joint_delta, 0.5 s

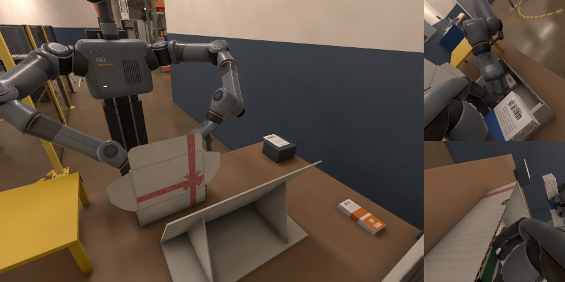R joints 64 49 -98 97 26 -13 9, 589 -27 31, 51 -1 -86, 3 100 1, 50, tips 17 12 124, 27 80 125, 6 77 124, -15 73 121. L joints 80 65 -102 80 -33 47 85, 587 157 150, 13 -1 -99, 3 100 0, 52, tips 17 -11 124, 26 -79 125, 6 -80 124, -16 -80 121. Torso joints 673. Base. Camera 1132 -126 563, -74 46 -50, 52 86 2

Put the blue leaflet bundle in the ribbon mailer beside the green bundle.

R513503491506512500501504t500499500i500502500m500502500r500503500 L500500500500500500500485t501479497i499511498m500507499r500502500 B500500500
